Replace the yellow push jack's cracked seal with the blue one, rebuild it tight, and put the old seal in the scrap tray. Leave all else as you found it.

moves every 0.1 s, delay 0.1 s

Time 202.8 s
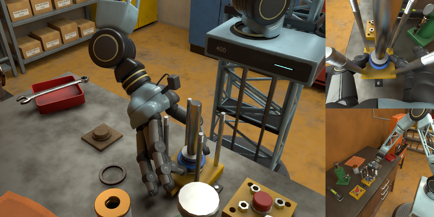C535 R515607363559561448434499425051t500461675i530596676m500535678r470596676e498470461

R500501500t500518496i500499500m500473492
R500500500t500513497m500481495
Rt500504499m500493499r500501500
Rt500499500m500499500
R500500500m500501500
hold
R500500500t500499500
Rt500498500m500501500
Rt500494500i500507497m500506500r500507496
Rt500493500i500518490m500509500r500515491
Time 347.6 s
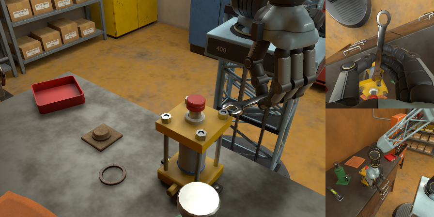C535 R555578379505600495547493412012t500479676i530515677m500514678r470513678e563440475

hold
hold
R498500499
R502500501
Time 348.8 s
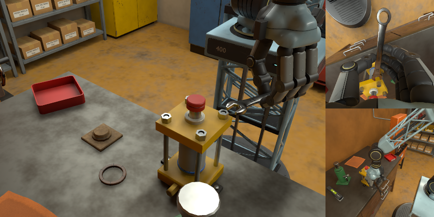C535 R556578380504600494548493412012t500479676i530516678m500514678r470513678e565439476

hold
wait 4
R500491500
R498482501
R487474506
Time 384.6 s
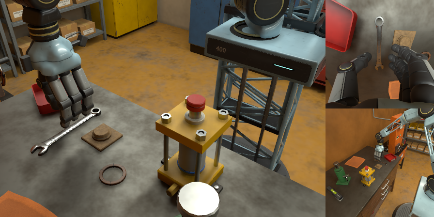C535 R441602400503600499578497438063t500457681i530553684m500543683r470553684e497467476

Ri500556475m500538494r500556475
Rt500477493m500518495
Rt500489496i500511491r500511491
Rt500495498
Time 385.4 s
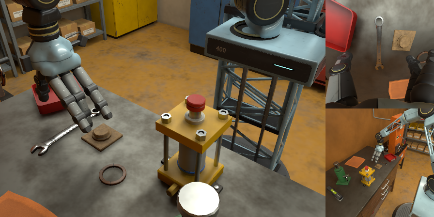C535 R441602399503600499578497437152t500411676i530625657m500586678r470625657e497467476

R503500498500506500500t500510499m500490499
R504500497500507500500t500509499m500490499
R504500497500508500500t500507499m500490499
R505499496500509500500t500506500m500490500
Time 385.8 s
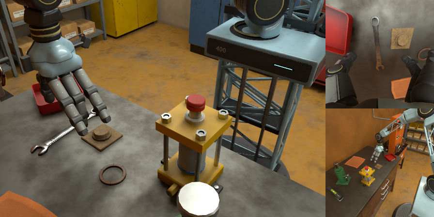C535 R442602398503600498571497430127t500423676i530625657m500573678r470625657e498466475

R506500495500510500500t500506500m500489500
R507500494500512500500t500507500m500489501
R509500493500513500500t500508499m500489500
R510499491500513500500t500508500m500489500
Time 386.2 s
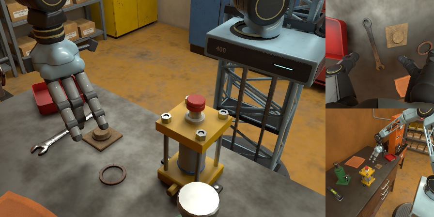C535 R444602396503600498560497420107t500430676i530625657m500560678r470625657e500465472

R511500490500514500500t500508500m500488500
R511500490500515500500t500509500m500488495
R513500489500515500500t500509500m500488490
R513500489500515500500t500510500m500489486
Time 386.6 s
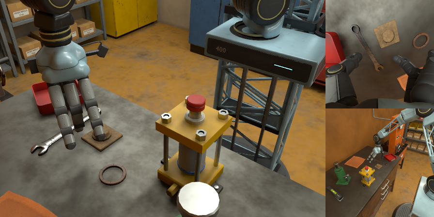C535 R449602392502600498542497409082t500439676i530625657m500545675r470625657e504463468

R514501488499516500500t500509500m500490487
R513501488499516500500t500509499m500491492
R514500488500516500500t500510493m500490496
R514501487500515500500t500511488m500491499
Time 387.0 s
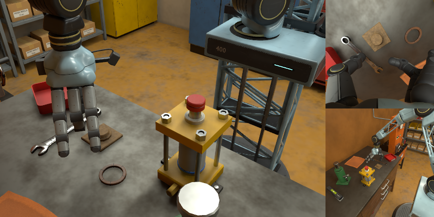C535 R454602388501600497520497402059t500450675i530625657m500532661r470625657e508462464

R514501488500516500500t500511485m500490500
R514501488500516500500t500510488m500495500
R514501488500515500500t500509493m500495500
R514502487499515500500t500508497
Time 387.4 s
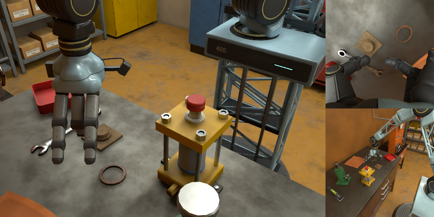C535 R460602382500600497497497400034t500464659i530625657m500522660r470625657e512461459

R514502488499516500500t500506500
R514502488500516500500t500505501
R514503488500516500500t500506501
R514504488500515500500t500506500
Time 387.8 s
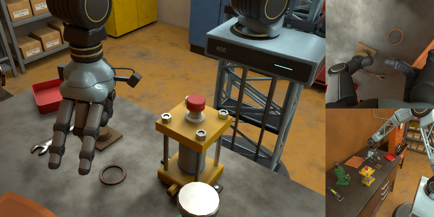C535 R466603378500600497475497403025t500472658i530625657m500519660r470625657e516460454

R513504489499515500500t500505500
R513504488499515500500t500501499m500498499
R512504489500516500500t500504497i500496504m500492496r500496504
R512505490500515500500t500502500i500500501m500499500r500500501
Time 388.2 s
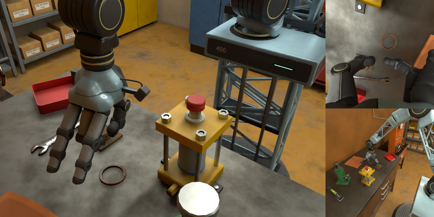C535 R471605373499600496454496411019t500476658i530625657m500518660r470625657e520460449

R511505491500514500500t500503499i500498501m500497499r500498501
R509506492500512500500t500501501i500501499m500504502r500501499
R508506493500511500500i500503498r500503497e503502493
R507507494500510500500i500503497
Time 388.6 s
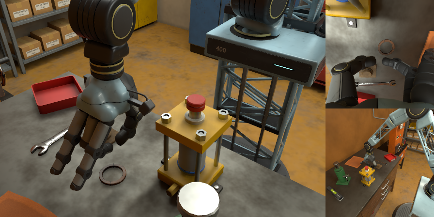C535 R475607369498600497437496422015t500479658i530621660m500517659r470621661e523460444

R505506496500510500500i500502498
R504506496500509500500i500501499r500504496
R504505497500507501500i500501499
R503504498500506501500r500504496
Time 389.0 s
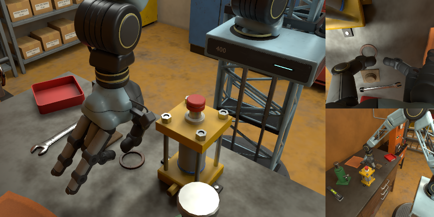C535 R477610367498600497427496431017t500479658i530624657m500519660r470622660e524461441

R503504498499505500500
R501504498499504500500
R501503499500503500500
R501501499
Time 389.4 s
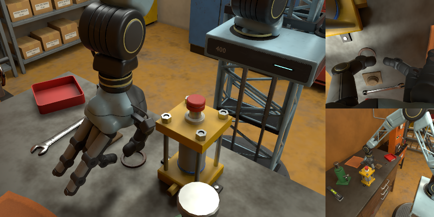C535 R478612367497600497423496437017t500479658i530625657m500519660r470622660e525462439

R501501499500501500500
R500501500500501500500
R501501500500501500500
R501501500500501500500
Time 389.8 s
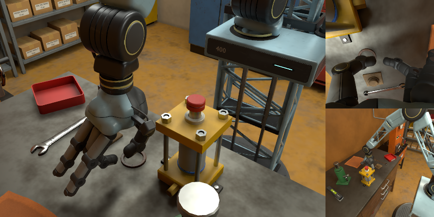C535 R478612366497600497422496438017t500479658i530625657m500519660r470622660e525462438

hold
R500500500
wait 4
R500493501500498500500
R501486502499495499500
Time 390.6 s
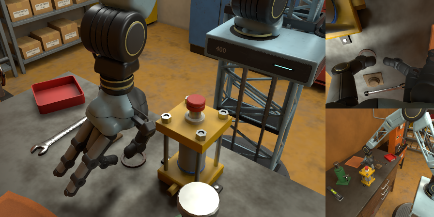C535 R479612366497600497421496438017t500479658i530625657m500519660r470622660e525462438

R502477506499490499500
R503475510498484499500
R506481516498477498500
R508492521498473497500
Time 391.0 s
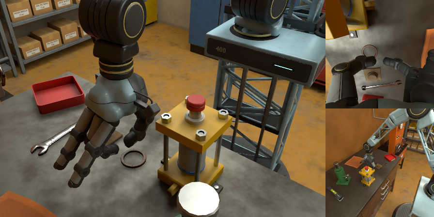C535 R480605368498600495430495428017t500479658i530625657m500519660r470622660e526458445

R508506524498470496500
R508515523498470495500
R507520519499475496500
R505520513500481497500
